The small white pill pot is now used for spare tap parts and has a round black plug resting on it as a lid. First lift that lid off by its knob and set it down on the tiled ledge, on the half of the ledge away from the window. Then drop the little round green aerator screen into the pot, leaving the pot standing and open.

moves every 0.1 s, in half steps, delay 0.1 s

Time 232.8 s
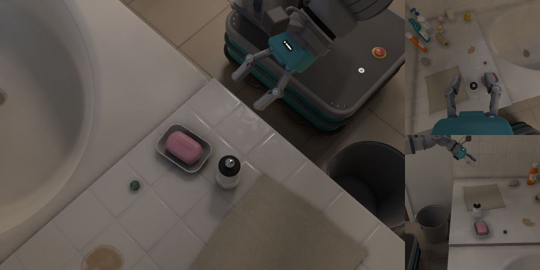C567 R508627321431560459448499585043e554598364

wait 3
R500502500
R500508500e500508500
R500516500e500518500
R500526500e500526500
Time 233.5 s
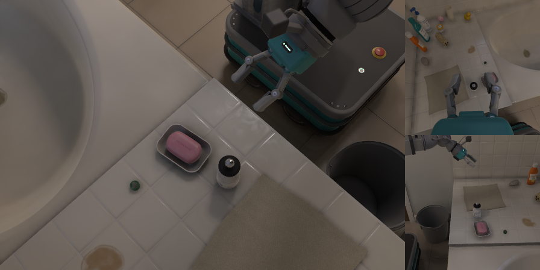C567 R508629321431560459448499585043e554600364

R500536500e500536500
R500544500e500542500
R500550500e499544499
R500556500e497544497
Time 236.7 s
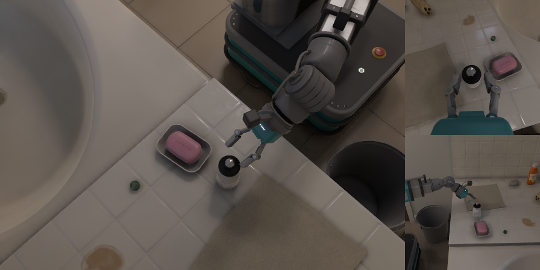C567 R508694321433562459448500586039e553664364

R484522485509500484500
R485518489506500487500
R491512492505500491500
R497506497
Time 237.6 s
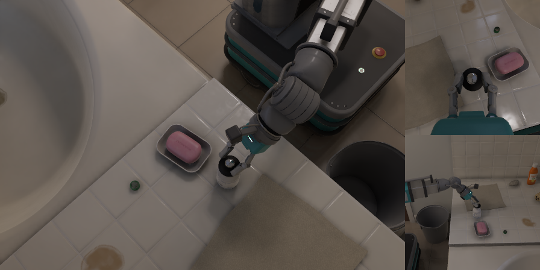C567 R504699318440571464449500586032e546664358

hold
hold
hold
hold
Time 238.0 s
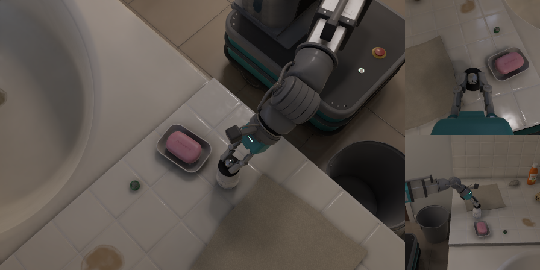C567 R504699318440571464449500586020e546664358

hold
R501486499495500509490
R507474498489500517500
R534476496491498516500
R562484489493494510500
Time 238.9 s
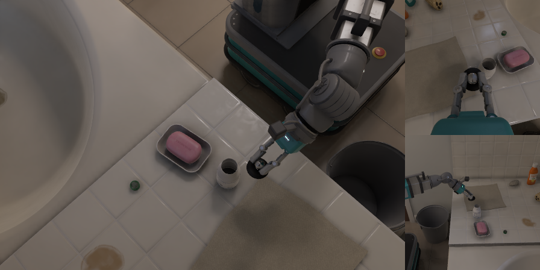C567 R525694314435562456444500583019e568664359

R594514483507492490500
R584514485507492490500
R572514487507494490500
R555512490505496491500
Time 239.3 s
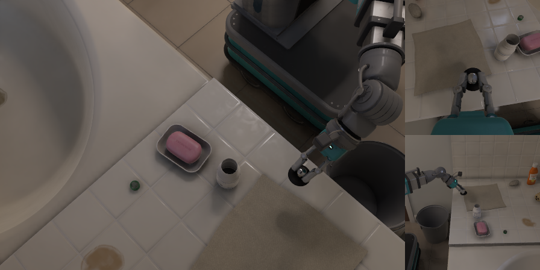C567 R543697311441567455440500580019e578664357

R536508493505496494500
R525504496
R513502498
R504500498
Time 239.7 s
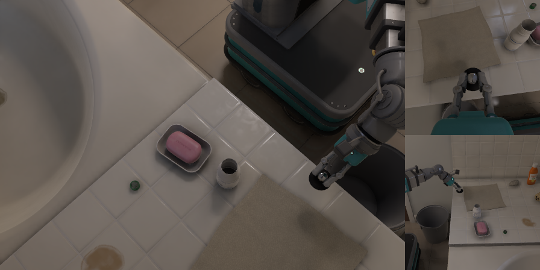C567 R553699309445571456438500578019e585664356

hold
hold
R500500500
R500508500e499508501
R500522500e499522501
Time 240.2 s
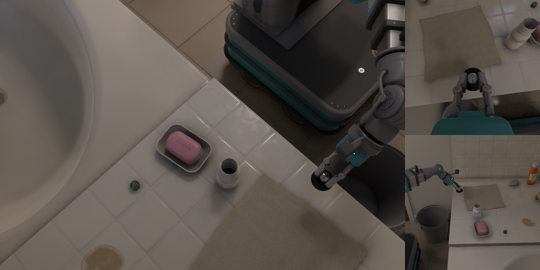C567 R553699309445571456438500578019e585665355

R500538500e499536499
R500550500e497542497
R500556500e496544496
R500556500e497542497
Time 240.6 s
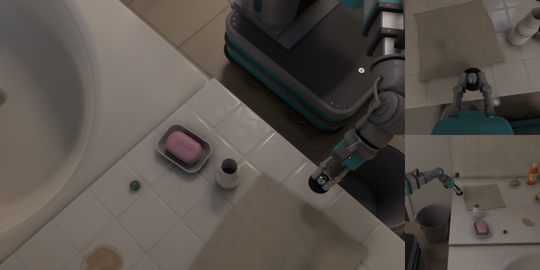C567 R553708309446572457438500578019e584674355

R500552500e499542499
R500550500497500503500e499542501
R500550500e499544501
R500542500e500542503
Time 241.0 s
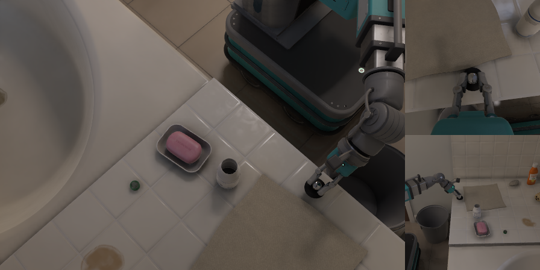C567 R553717309446573457438500578019e584681355

R500530500e504534504
hold
hold
R500500500501500499517
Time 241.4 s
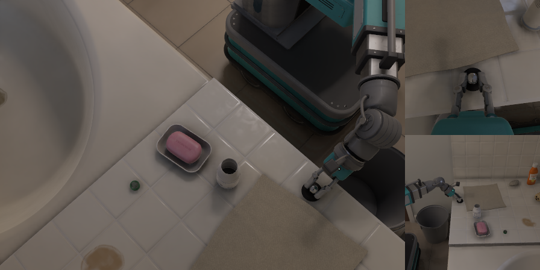C567 R553723309445571456438500578019e585688355

hold
R500500500500500500500
hold
hold
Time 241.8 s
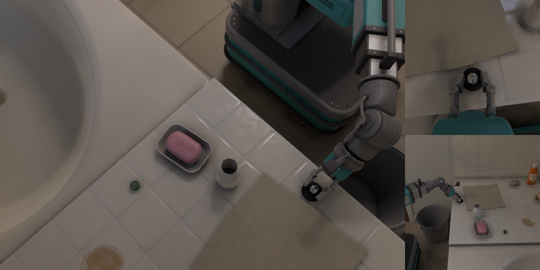C567 R553723309445571456438500578033e584688355

hold
R501486501493500507500
R499474501487500515500
R483470495487506518500
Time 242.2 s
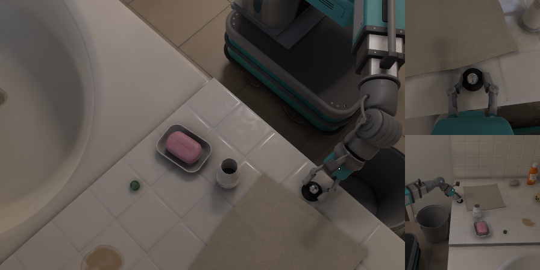C567 R553722309443569455438500578036e585688356

R460472485488514516500
R435482473493520510500
R416494467499526504503
R408498462500528500500
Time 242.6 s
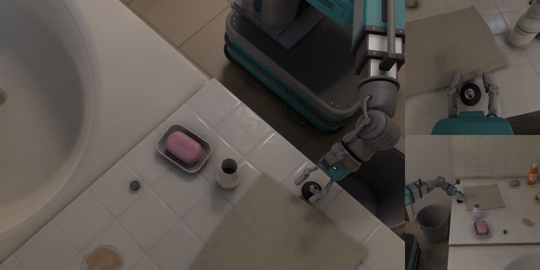C567 R545717306432558455445500584036e583688353

R405498462500528500500
R406498463500530500500
R408500465500530500500
R405500470500530500500
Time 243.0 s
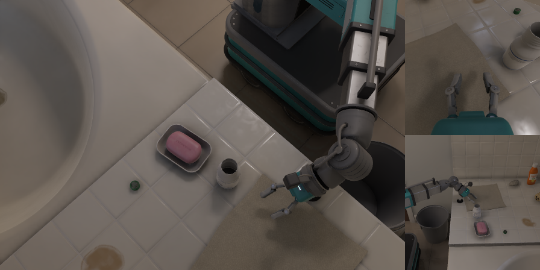C567 R521717297423558473468501595039e564688332

R401498478500530500500
R402498489501532501500
R402498503501532501503
R403500517500532500500
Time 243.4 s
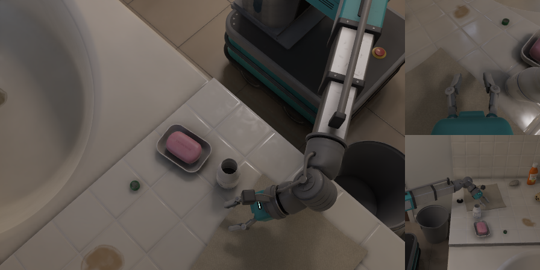C567 R502717293419558490488500599039e550688322

R404500529500532500500
R407498537500532500500
R410500542500532500500
R417500541500528500500
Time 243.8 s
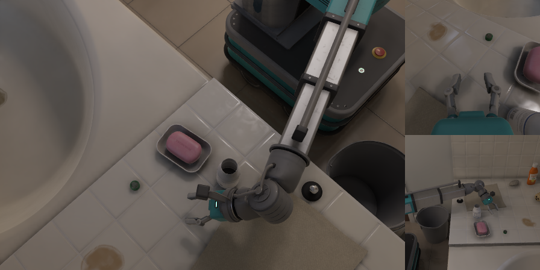C567 R480717299419558510512500599042e531688317

R424500536501526499500
R435502533500524497500
R445504528500520497500
R454504523498516496500
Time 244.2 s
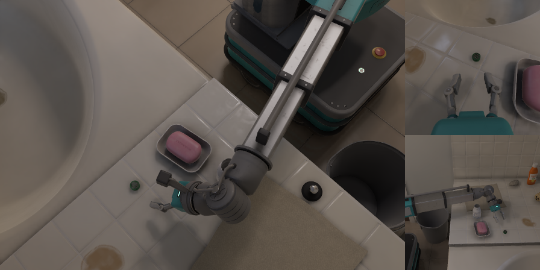C567 R461717308425560527534500594042e510688316

R464506516498512496500
R475504513498508496500
R485504508499506499500
R493500505
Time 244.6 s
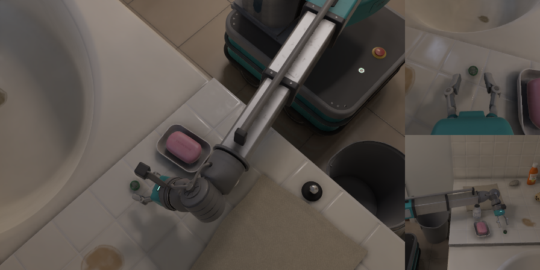C567 R454718312429562533541500591042e504688317

R497500500
hold
hold
R496508502498500493496
R490516505495500487493
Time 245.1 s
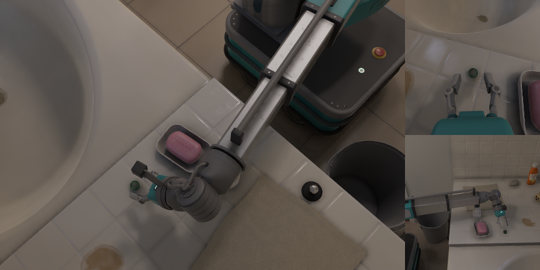C567 R453719312429562533543500590042e503688317

R485520508494500483500
R483524509492498482500
R486520506492498485500
R490514505495500490500
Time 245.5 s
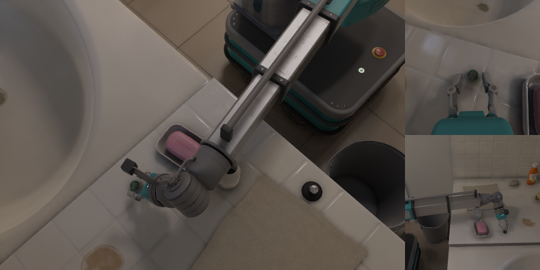C567 R450723314437571530542500591035e497688319

R496506502497500494500
hold
hold
R500500500500500500483
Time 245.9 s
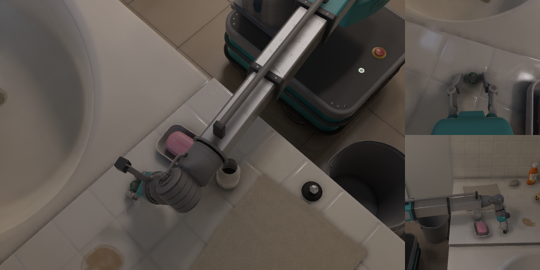C567 R449725314440575528542500591035e494688321

hold
hold
hold
hold
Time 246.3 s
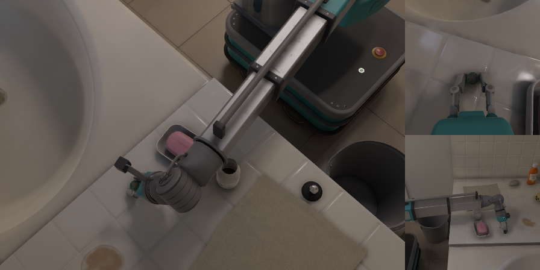C567 R449725314440575528542500591023e494688321

R500500500500500500494
R500500500500500500494
hold
hold
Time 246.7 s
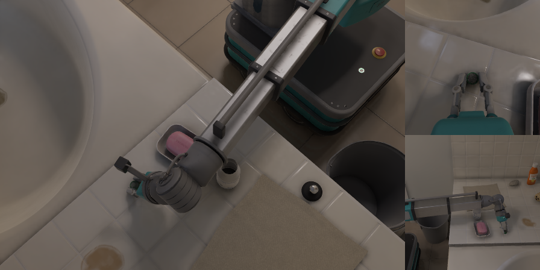C567 R449725314440575528542500591022e494688321

R500496500
R500484500e499484499
R500468500e499468499
R500454500e501460499
R500444500e504456498
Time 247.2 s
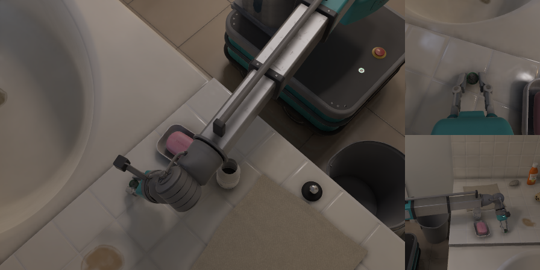C567 R449721314440575528542500591022e494685321

R500444500e506456497
R500448500e501458499
R500448500e501458499
R500448500e501456499
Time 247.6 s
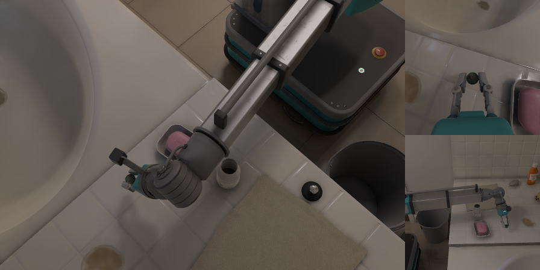C567 R449710314439574528542500591022e495672320

R500450500e500458500
R500458500e497456500
R500472500e496468502
hold
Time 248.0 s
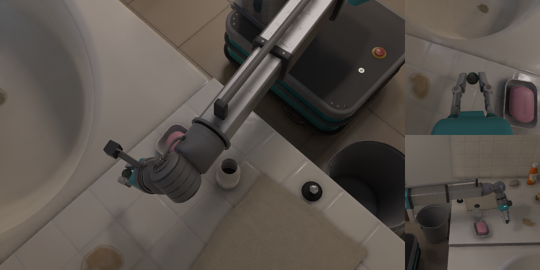C567 R449700314440575528542500591022e494663321

hold
hold
hold
R513498501500494500500
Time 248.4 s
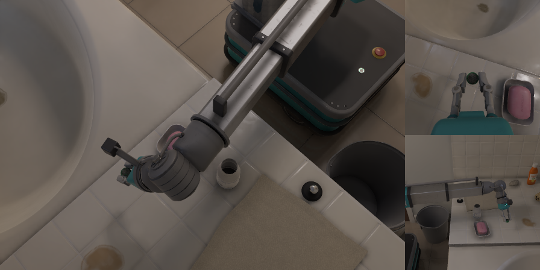C567 R449700314440575528542500591022e494663321

R530498503501486501500
R547496505500476503500
R558496504500470503500
R567496507500466503500
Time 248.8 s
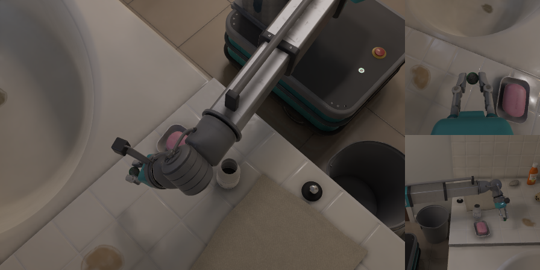C567 R457699315436574520530500596022e505663327

R568496505500464503500
R571496505500464503500
R571496505499466504500
R568494505499464504500
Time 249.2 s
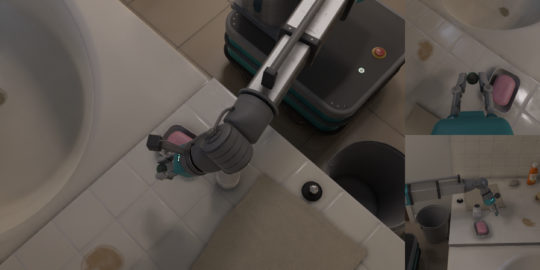C567 R472698316431573502503500600022e522663337

R568496505500464503500
R568498505499464501500
R571498505499464501500
R568502505501466499500
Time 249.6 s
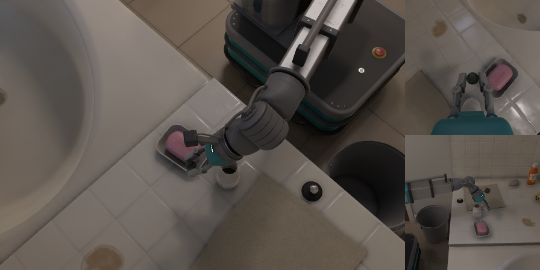C567 R488698317432571483475500597022e536663348

R564506504501468496500
R551508503501474493500
R540508504503480494500
R528506501501484496500
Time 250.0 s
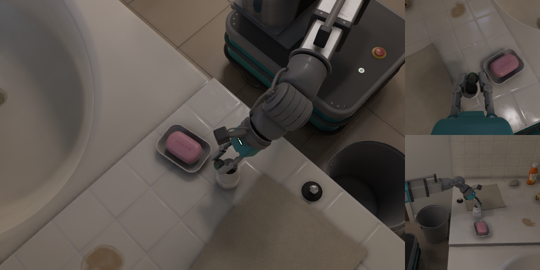C567 R500699318438573470456500590022e543663354

R518504501501490496500
R508502500501496499500
hold
hold
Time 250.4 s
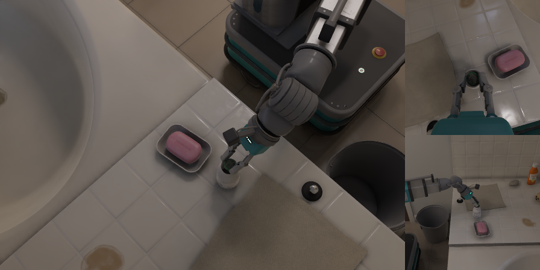C567 R504700318443575466449500586022e545663357

R499500501500500500518
hold
hold
hold
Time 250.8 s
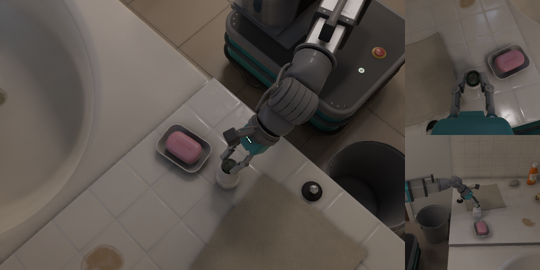C567 R504700318443575466449500586032e545663357

hold
hold
hold
hold
